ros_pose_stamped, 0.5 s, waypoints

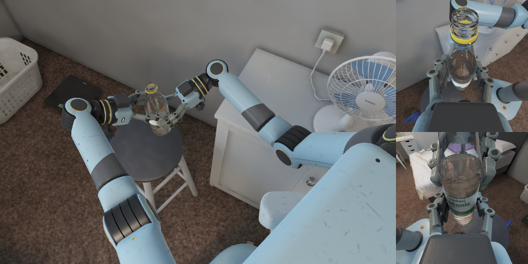R 569 -91 1008, 18 93 -32, 98 -19 -1, 54. L 567 -100 1062, -23 -88 -42, -97 26 -1, 55. Camera 109 187 1799, 37 -36 -86, -68 -73 2
right_pose: {position: {x: 0.5691, y: -0.0914, z: 1.0077}, orientation: {x: -0.628, y: -0.515, z: -0.449, w: 0.373}}
right_gripper: {position: 0.0545}
left_pose: {position: {x: 0.5674, y: -0.0998, z: 1.0620}, orientation: {x: 0.511, y: -0.668, z: 0.331, w: 0.427}}
left_gripper: {position: 0.0552}

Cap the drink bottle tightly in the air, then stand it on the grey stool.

right_pose: {position: {x: 0.5687, y: -0.0909, z: 1.0082}, orientation: {x: -0.628, y: -0.514, z: -0.449, w: 0.373}}
right_gripper: {position: 0.0785}
left_pose: {position: {x: 0.5669, y: -0.0996, z: 1.0624}, orientation: {x: 0.511, y: -0.669, z: 0.331, w: 0.427}}
left_gripper: {position: 0.0518}
